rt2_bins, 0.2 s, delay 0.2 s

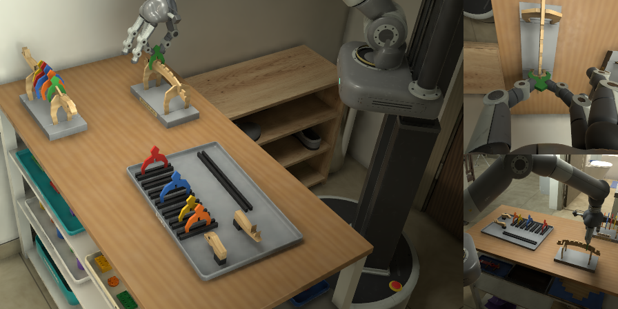R 735 -39 186, 4 4 -100, 74 67 6, 14, tips 0 -20 175, 30 95 176, 0 17 177, -30 94 177. Camera 418 1649 1127, 2 -79 -62, -99 -10 9

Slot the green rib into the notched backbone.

0 128 128 124 128 128 128 255 128 128 128 128 128 128 128 128 128 128 128 128
